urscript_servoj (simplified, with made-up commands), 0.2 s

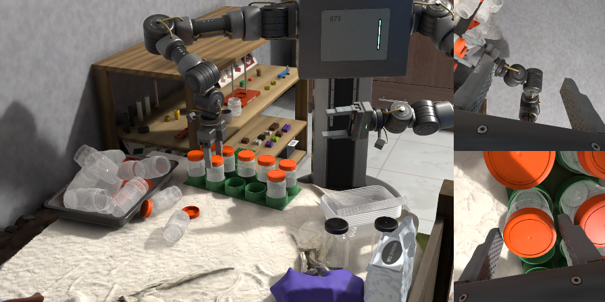R joints 98 77 -124 126 -66 -13 68, 324 -458 102, 1 2 -100, -92 38 0, 64. L joints 57 27 -92 115 7 -6 165, 435 -110 268, 17 -99 0, 32 5 95, 76. Torso joints 497. Base. Camera 1943 -280 923, -90 -7 -44, -6 100 -5
right: servoj([1.7162, 1.3482, -2.1723, 2.2071, -1.1547, -0.2310, 1.1880])
right: rq_move(106)
left: servoj([1.0007, 0.4678, -1.6077, 2.0064, 0.1273, -0.1121, 2.8820])
left: rq_move(80)
set_torso([0.497])
set_base([0.000, 0.000, 0.0000])

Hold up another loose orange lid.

right: servoj([1.7251, 1.3508, -2.1689, 2.2133, -1.1657, -0.2257, 1.1938])
set_base([0.000, 0.000, -0.0004])
